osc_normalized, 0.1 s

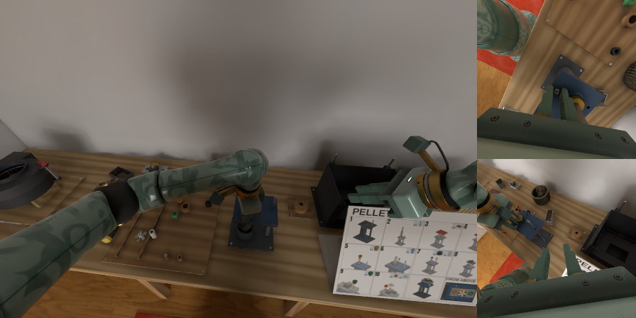R 413 -245 349, 46 45 -76, 70 -71 0, 27. L 417 19 199, -1 1 -100, 95 31 0, 15. Base. Camera 123 9 698, 73 8 -67, 11 -99 0

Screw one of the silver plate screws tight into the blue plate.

[0.000, 0.000, 0.000, 0.000, 0.000, 0.000, 0.50, 0.000, 0.006, -0.002, 0.001, -0.002, 0.350, 0.73, 0.000, 0.000, 0.000]
